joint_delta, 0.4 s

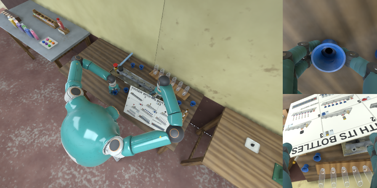R joints 113 63 -76 96 -70 97 149, 467 -171 313, 0 0 -100, 0 100 0, 126, tips 0 -75 146, 12 74 147, -12 74 147. L joints 73 75 -81 127 -106 71 45, 349 248 24, 1 0 -100, 90 -44 0, 28, tips 0 23 145, 12 -23 147, -12 -23 147. Torso joints 469. Base. Camera 38 -390 1219, 36 33 -88, 71 -70 3

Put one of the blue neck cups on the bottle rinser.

R500500500499500500499500 L549494539444582542494484t500489497i500508497m500509497 B500500500
